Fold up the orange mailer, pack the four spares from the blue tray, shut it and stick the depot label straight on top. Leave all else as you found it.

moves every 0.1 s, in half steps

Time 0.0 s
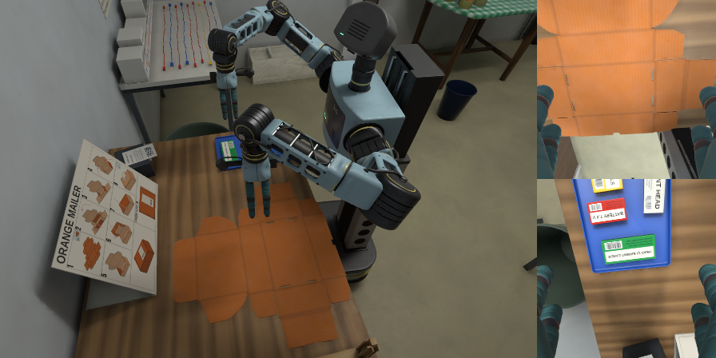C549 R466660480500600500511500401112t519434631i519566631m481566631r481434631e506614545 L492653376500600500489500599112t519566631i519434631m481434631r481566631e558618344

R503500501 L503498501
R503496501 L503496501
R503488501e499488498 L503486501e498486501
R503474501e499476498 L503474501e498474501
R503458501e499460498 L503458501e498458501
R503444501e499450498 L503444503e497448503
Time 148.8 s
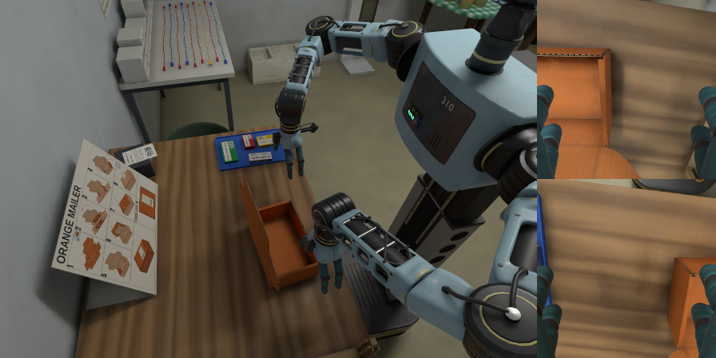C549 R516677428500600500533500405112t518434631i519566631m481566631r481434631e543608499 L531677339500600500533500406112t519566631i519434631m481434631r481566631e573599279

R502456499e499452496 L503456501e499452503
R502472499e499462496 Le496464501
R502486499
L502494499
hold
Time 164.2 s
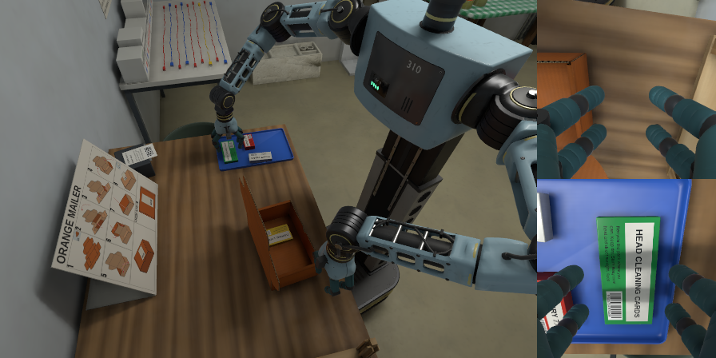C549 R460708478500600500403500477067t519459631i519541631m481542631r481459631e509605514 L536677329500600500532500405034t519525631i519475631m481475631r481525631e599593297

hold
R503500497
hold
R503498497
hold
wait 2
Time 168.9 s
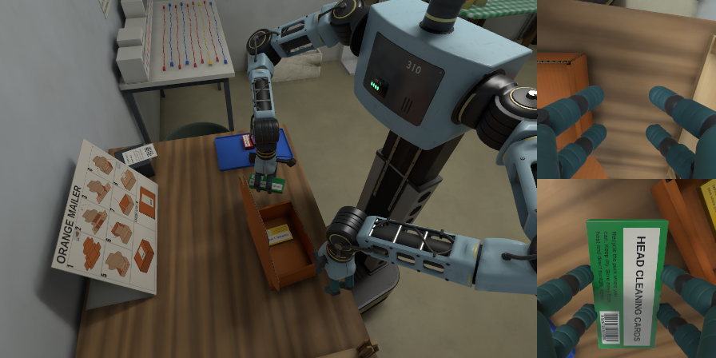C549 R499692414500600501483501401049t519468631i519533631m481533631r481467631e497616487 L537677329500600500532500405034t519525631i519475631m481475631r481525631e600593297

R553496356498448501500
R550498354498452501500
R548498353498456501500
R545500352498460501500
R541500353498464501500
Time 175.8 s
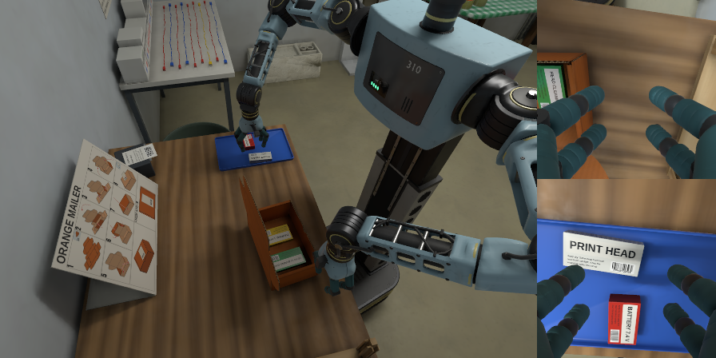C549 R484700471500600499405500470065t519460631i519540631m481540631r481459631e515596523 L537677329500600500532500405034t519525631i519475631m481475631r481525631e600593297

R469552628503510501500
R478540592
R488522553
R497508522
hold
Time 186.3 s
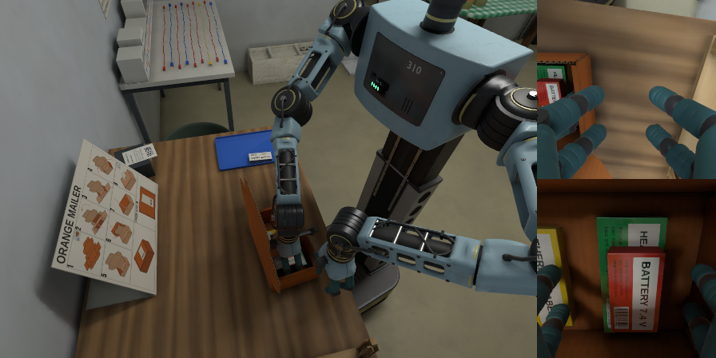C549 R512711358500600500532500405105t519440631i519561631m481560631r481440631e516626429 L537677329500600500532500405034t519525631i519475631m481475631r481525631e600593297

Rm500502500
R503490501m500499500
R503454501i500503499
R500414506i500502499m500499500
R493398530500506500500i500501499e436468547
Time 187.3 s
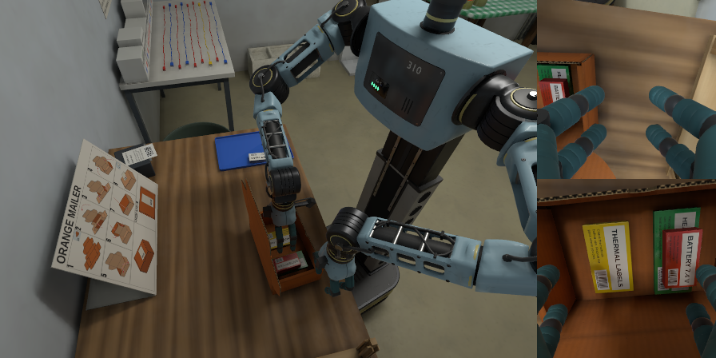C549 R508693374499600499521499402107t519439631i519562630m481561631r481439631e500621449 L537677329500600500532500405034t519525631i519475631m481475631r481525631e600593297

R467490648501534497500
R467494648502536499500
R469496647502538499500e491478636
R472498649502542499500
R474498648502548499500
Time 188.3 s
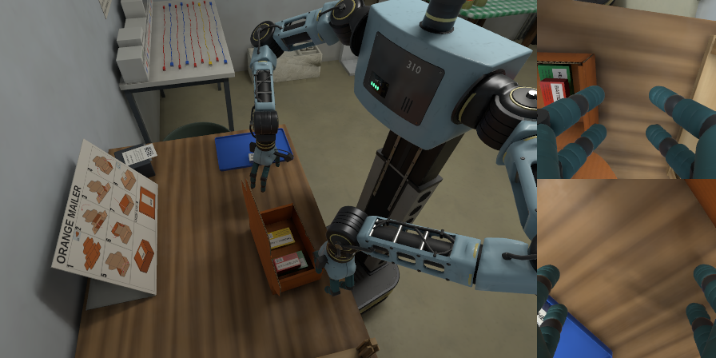C549 R497693427500600499454499411106t519439631i519561631m481561631r481439631e501613500 L537677329500600500532500405034t519525631i519475631m481475631r481525631e600593297

R494514576502578499500
R494514571502578499500
R494516570502578499500
R494520571500578500500
R493524578500578500500
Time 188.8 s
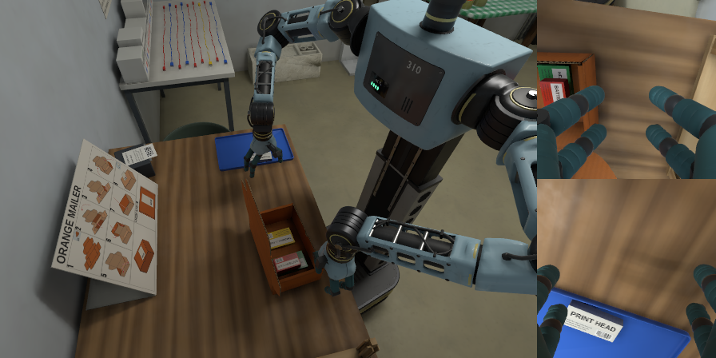C549 R495696441500600500415500447106t519439631i519561631m481561631r481439631e507609510 L537677329500600500532500405034t519525631i519475631m481475631r481525631e600593297

R492530589500574500500
R490536607500562500500
R488542622501546502500
R487550631501528502500
R487554625
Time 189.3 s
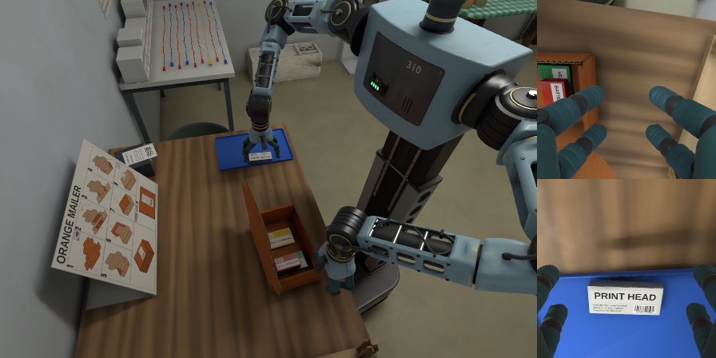C549 R493703462500600500401500484106t519439631i519561631m481561631r481439631e513602520 L537677329500600500532500405034t519525631i519475631m481475631r481525631e600593297

R491542592
R495524554
hold
hold
hold
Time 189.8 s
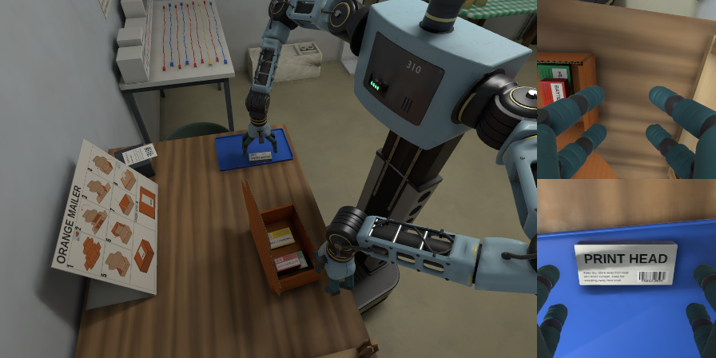C549 R491709474500600500401500486106t519439631i519561631m481561631r481439631e515599522 L536677329500600500532500405034t519525631i519475631m481475631r481525631e599593297

hold
hold
hold
R501498497
R503498497
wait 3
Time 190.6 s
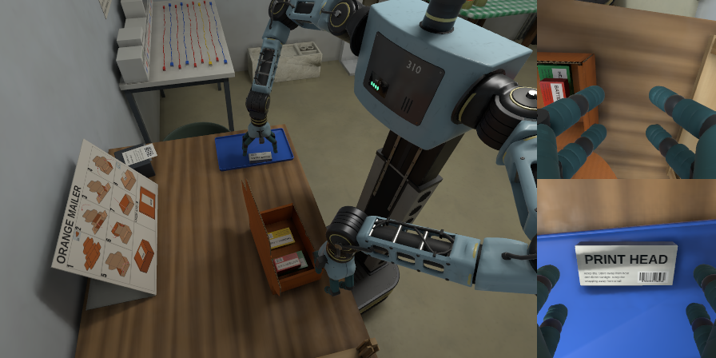C549 R491709473500600500401500486106t519439631i519561631m481561631r481439631e515599522 L536677329500600500532500405034t519525631i519475631m481475631r481525631e599593297

R501514502
R499526504
R501536504
R501536504
R503526503
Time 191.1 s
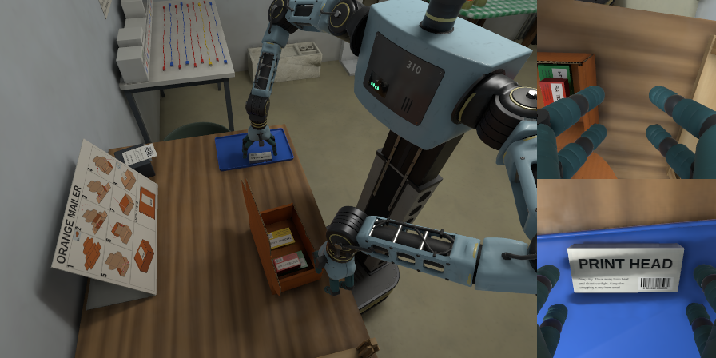C549 R491714474500600500401500486106t519439631i519561631m481561631r481439631e515602521 L536677329500600500532500405034t519525631i519475631m481475631r481525631e599593297

R503514501
hold
hold
hold
Rt499507500i500496500m500498500r500503500
Rt499513502i500491502m500497500
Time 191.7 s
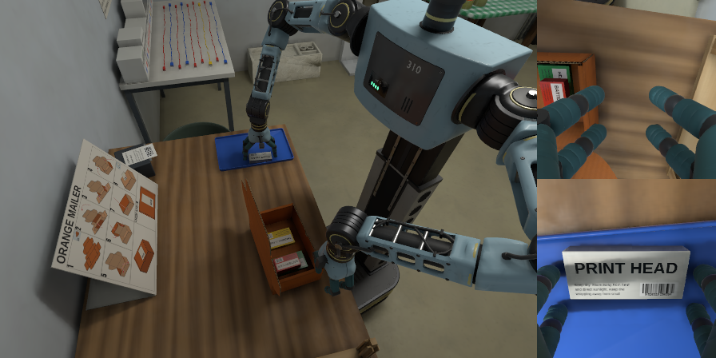C549 R491715474500600500401500486103t519441631i519560631m481561631r481440631e515604520 L536677329500600500532500405034t519525631i519475631m481475631r481525631e599593297

Rt500513502i500491502m500497500r500504500
Rt500512501i500491502m500496500r500504500
Rt500509499i500492501m500496500r500504500
Rt500510499i500491501m500496500r500504500
Rt500513500m500496500r500504500
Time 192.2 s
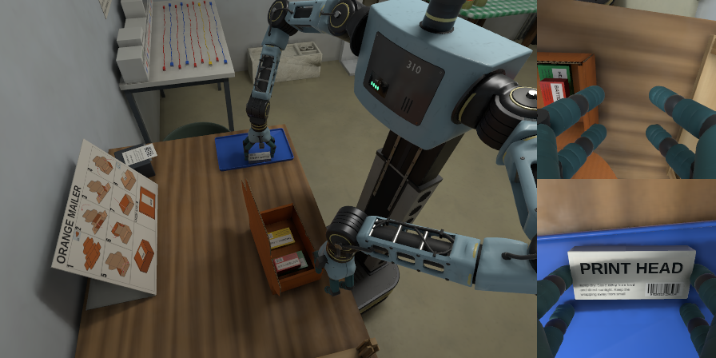C549 R491715474500600500401500486085t518454631i519555632m481555631r481446631e515604520 L536677329500600500532500405034t519525631i519475631m481475631r481525631e599593297

Rt500516500m500496500r500504500
Rt500516499i500489502m500496500r500504500
Rt500516499m500496500
Rt500516499r500502500
hold
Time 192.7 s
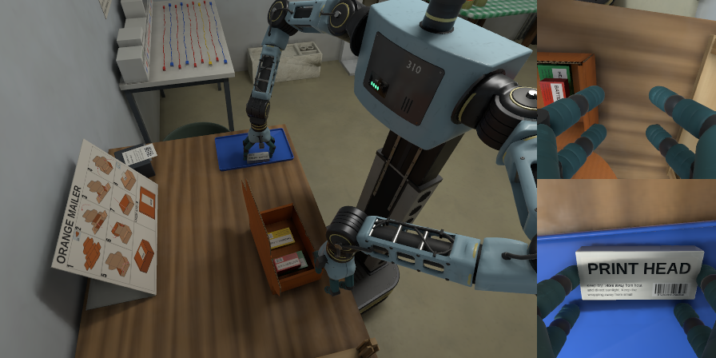C549 R491715474500600500401500486085t518460632i519561630m481550631r481450631e515604520 L536677329500600500532500405034t519525631i519475631m481475631r481525631e599593297

hold
hold
R502476499
R503452495
R506436473
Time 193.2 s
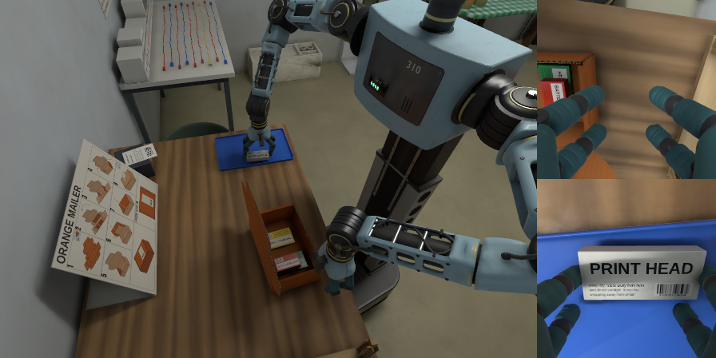C549 R491711474500600500401500486085t518461632i519562630m481549631r481451631e515602521 L536677329500600500532500405034t519525631i519475631m481475631r481525631e599593297

R511432444
R514440411500496500500e479506482
R519448386500490500500
R519454373500474500500
R519456373500456500500
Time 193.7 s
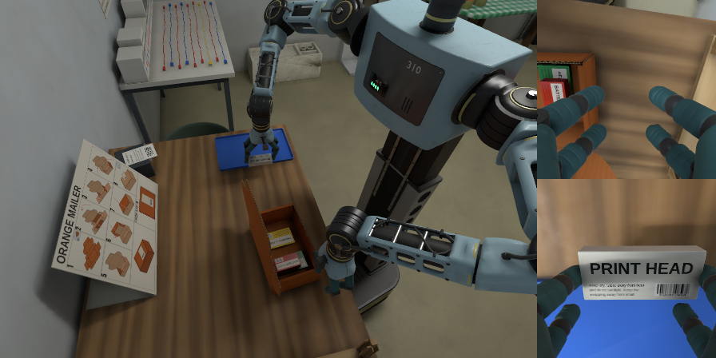C549 R494701455500600500402500479085t518461632i519562630m481549631r481451631e512603518 L536677329500600500532500405034t519525631i519475631m481475631r481525631e599593297

R518460384500438500500
R517466399500430500500
R516472410500424500500
R515476419500422500500
R514480422500422500500
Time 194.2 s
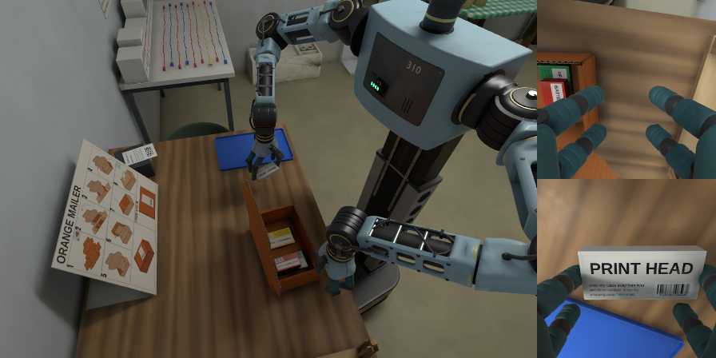C549 R497695436500600500424500435085t518461632i519562630m481549631r481451631e505610507 L537677329500600500532500405034t519525631i519475631m481475631r481525631e600593297

R512482422500422500500
R513484420500422500500
R514486415500424500500
R518490403498424501500e468520412
R520492390498424501500
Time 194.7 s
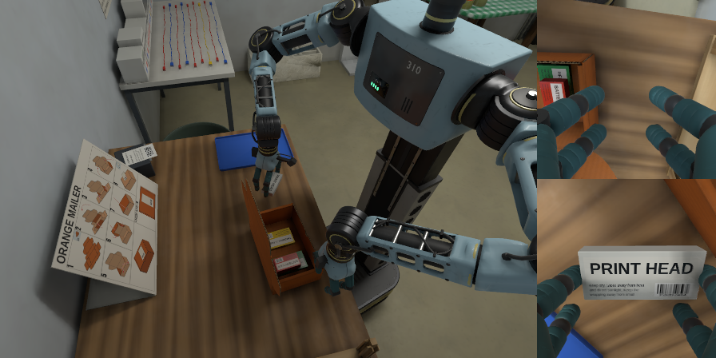C549 R500692418500600500467500406085t518461632i519562630m481549631r481451631e499615494 L537677329500600500532500405034t519525631i519475631m481475631r481525631e600593297

R524494376498428501500
R527496366500430500500
R529498361498436501500
R533500360498440501500
R535500360498446501500
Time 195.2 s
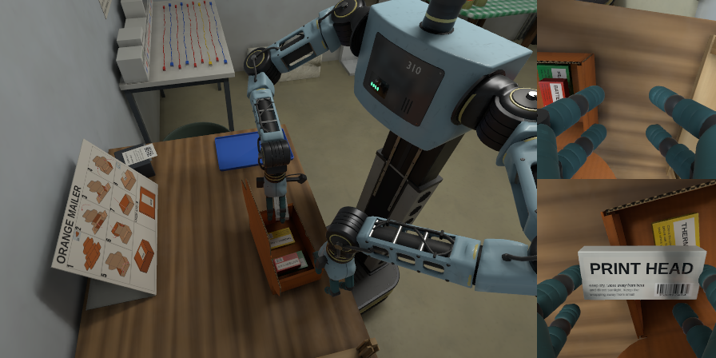C549 R505692392501600500512500401085t518461632i519562630m481549631r481451631e496620469 L537677329500600500532500405034t519525631i519475631m481475631r481525631e600593297

R533502366498450501500
R524500403498466501500
R515498444498480501500
hold
hold
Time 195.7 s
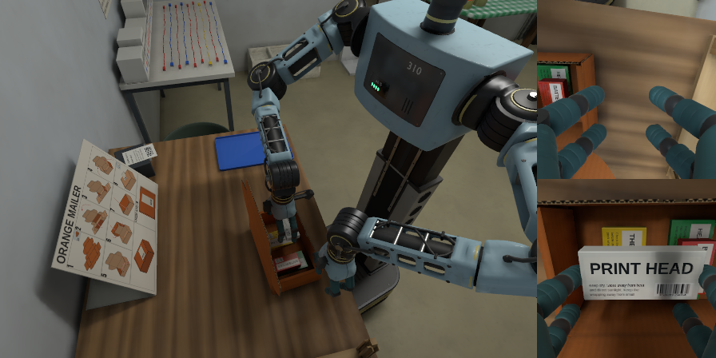C549 R509692376500600501531500405085t518461632i519562630m481549631r481451631e499621451 L537677329500600500532500405034t519525631i519475631m481475631r481525631e600593297

hold
hold
hold
hold
R501500504
hold
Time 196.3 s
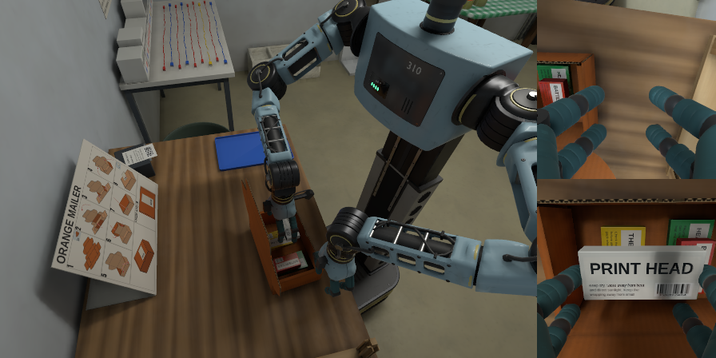C549 R509692376500600500531500405085t518461632i519562630m481549631r481451631e499621451 L537677329500600500532500405034t519525631i519475631m481475631r481525631e600593297

R499500504
hold
hold
hold
R494532506
R486562509e512514492
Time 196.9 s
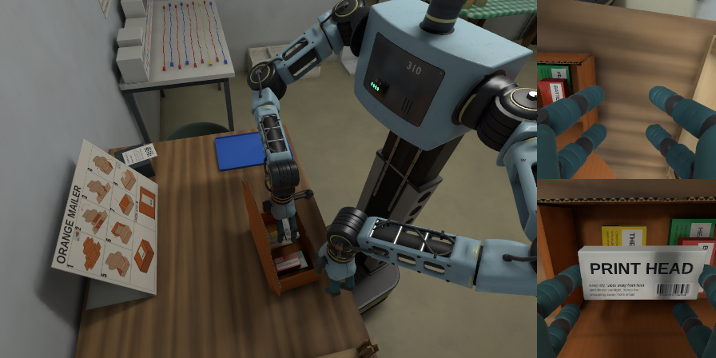C549 R508693377500600500531500405085t518461632i519562630m481549631r481451631e499621451 L537677329500600500532500405034t519525631i519475631m481475631r481525631e600593297

R484584510
R485584507
R491574505
R497560505
R499540504
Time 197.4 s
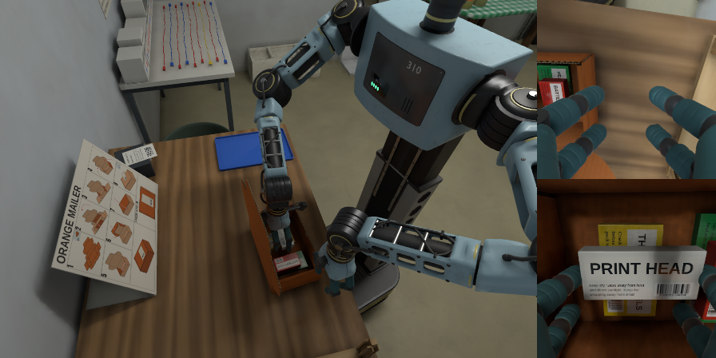C549 R506709377501600500531500405085t518461632i519562630m481549631r481451631e503625449 L537677329500600500532500405034t519525631i519475631m481475631r481525631e600593297

hold
hold
hold
hold
hold
R501498497t500500499i500492502
